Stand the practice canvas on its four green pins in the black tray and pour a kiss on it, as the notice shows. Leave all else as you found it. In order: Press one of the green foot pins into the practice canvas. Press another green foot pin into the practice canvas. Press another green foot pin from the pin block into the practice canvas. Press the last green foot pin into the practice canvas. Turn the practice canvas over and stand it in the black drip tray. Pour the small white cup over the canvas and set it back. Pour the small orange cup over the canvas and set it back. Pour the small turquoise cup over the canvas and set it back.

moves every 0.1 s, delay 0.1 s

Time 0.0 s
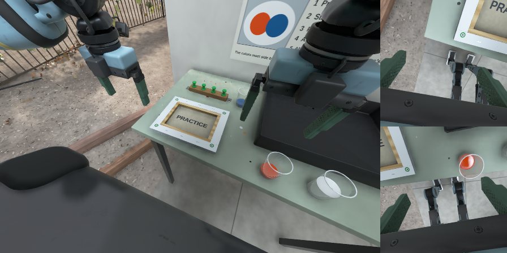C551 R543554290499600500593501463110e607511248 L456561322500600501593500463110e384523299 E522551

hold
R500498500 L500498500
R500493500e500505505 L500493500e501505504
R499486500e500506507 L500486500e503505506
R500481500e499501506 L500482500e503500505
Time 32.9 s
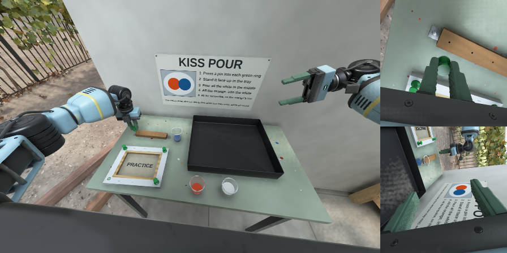C544 R585564355406534507466406503080e622553276 L421629371499600501600501508017e395564299 E506544

L490499448
L490501446
L490500447
L490500447e467492465
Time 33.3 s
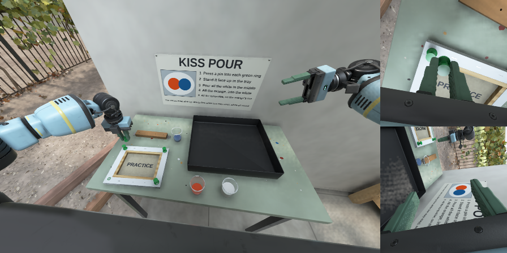C544 R585564355406534507466406503080e622553276 L416628345499600501600500508017e376562283 E506544

L490501447e471491464
L490501446e473492462
L490500447
L490502447
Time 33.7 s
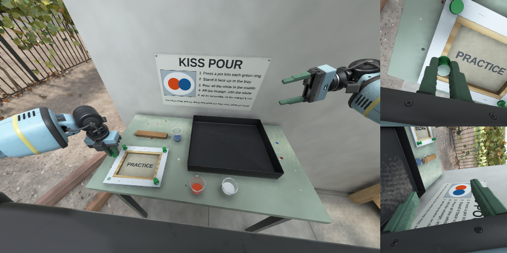C544 R585564355406534507466406503080e622553276 L412628322500600501600500508017e364558266 E506544

L492503456
L495510470
L497512484
hold
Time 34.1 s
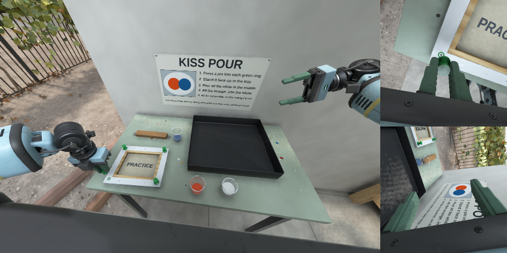C544 R585564355406534507466406503080e622553276 L410631311500600500600500508017e359557256 E506544

hold
hold
L500500500
L500504500
L499510498
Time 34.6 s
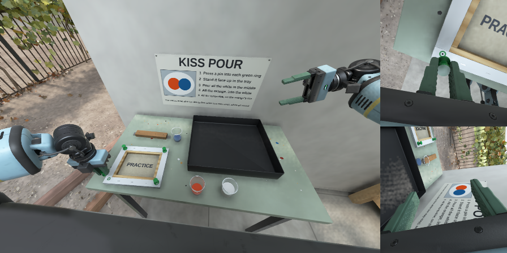C544 R585564355406534507466406503080e622553276 L410631311500600500600500508017e359557256 E506544

L499513498
L499513499
L500512499
L500510500
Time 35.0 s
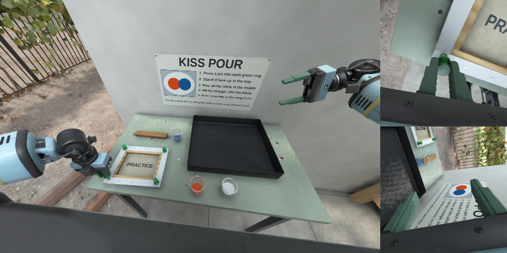C544 R585564355406534507466406503080e622553276 L409637310500600500600500508017e359558256 E506544

L500508500
hold
hold
hold
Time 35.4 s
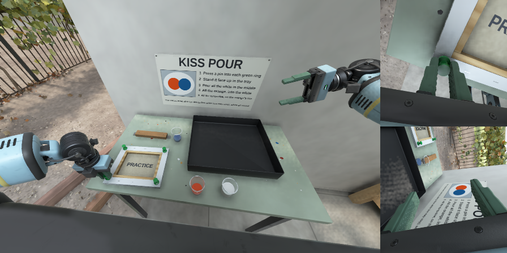C544 R585564355406534507466406503080e622553276 L409639310500600500600500508017e359559257 E506544

hold
L500507500
L500513499
L499516500
L499519500
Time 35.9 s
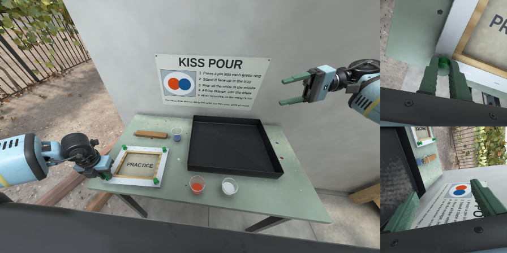C544 R585564355406534507466406503080e622553277 L409641310500600501600500508017e360559258 E506544

L499517500
L499515500
L499508500
L499503500
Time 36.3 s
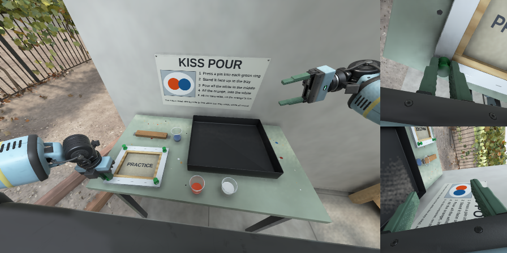C544 R585564355406534507466406503080e621553277 L409642311500600501600500508017e360560258 E506544

L499501500
hold
hold
hold
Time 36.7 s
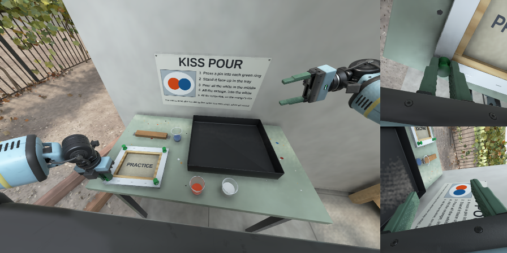C544 R585564355406534507466406503080e622553276 L409642310500600501600500508017e360559257 E506544

L500501500499500500515
hold
hold
hold
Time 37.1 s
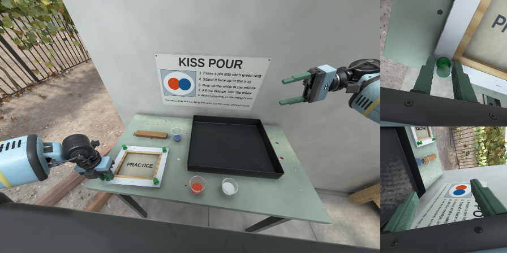C544 R585564355406534507466406503080e622553276 L409642310500600500600500508032e360560257 E506544

L500498500
L500488500
L500478502500500500538
L501476515500503500500
